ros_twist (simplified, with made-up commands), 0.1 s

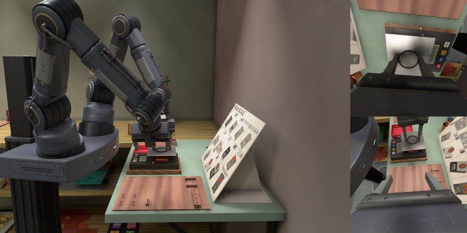R 388 -130 158, -14 69 -71, 98 20 0, 90. L 370 105 82, 0 1 -100, -98 -20 -1, 57. Base. Camera 616 -1023 443, -16 97 -19, 99 17 1

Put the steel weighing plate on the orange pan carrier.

right_twist: {linear: {x: -0.001, y: 0.003, z: 0.001}, angular: {x: 0.00, y: 0.00, z: 0.00}}
right_gripper: {position: 0.090}
left_twist: {linear: {x: 0.002, y: -0.004, z: -0.005}, angular: {x: 0.00, y: 0.00, z: 0.00}}
left_gripper: {position: 0.043}
cmd_vel: {linear: {x: 0.000, y: 0.000}, angular: {z: 0.00}}
